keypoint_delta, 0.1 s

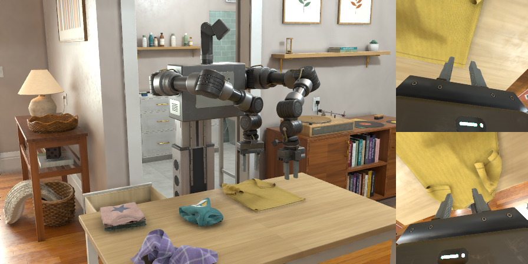R 223 541 1773, -1 100 0, -96 -1 -27, 46. L 388 552 1690, 3 100 -4, 89 0 46, 36. Base. Camera 1445, 0 21 98, 100 1 0

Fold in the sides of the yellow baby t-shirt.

R527521515494501497501500507 L511520480497501494505500498 B500500500
